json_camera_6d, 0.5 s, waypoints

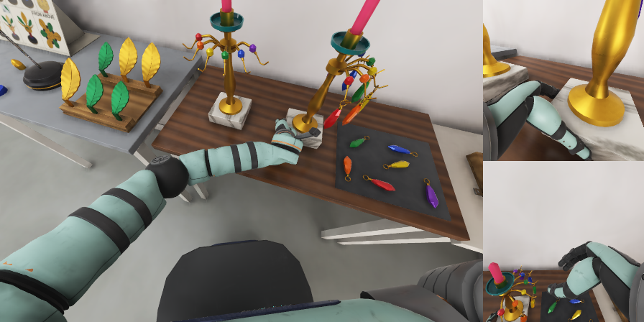R 369 -216 121, -41 2 91, 72 -60 34, 36, tips 12 15 105, 18 63 106, 4 64 106. L 182 -109 582, 62 3 79, 47 79 -40, 81, tips 12 17 101, 19 -91 104, 3 -90 105. Base. Head -6 47. Camera 476, 3 -47 -88
{"right": {"position": [0.369, -0.216, 0.121], "rotation": [-0.557, -0.797, -0.232, 0.720, -0.603, 0.342], "gripper": 0.036, "thumb": [0.012, 0.015, 0.105], "index": [0.018, 0.063, 0.106], "middle": [0.004, 0.064, 0.106]}, "left": {"position": [0.182, -0.109, 0.582], "rotation": [0.631, -0.615, -0.474, 0.470, 0.788, -0.397], "gripper": 0.081, "thumb": [0.012, 0.017, 0.101], "index": [0.019, -0.091, 0.104], "middle": [0.003, -0.090, 0.105]}, "base": [0.000, 0.000, 0.000], "head": [-0.102, 0.821]}

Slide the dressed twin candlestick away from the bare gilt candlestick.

{"right": {"position": [0.371, -0.216, 0.122], "rotation": [-0.557, -0.797, -0.233, 0.720, -0.603, 0.344], "gripper": 0.036, "thumb": [0.012, 0.015, 0.105], "index": [0.018, 0.063, 0.106], "middle": [0.004, 0.064, 0.106]}, "left": {"position": [0.204, -0.117, 0.582], "rotation": [0.624, -0.619, -0.477, 0.464, 0.785, -0.411], "gripper": 0.079, "thumb": [0.036, -0.015, 0.105], "index": [0.022, -0.060, 0.108], "middle": [0.003, -0.089, 0.105]}, "base": [0.000, 0.000, 0.000], "head": [-0.102, 0.821]}
